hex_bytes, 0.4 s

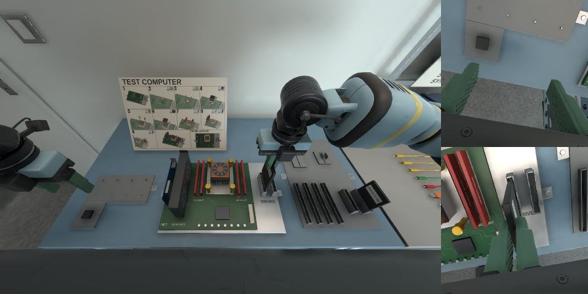R 149 363 237, 0 100 0, 100 0 0, 6. L -375 346 158, 1 100 0, 100 -1 -1, 78. Base. Head 0 50. Camera 523, 0 77 64, 100 0 0

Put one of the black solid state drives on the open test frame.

7FA7F5826800800800FFF8008008008008008004AB800800800800800
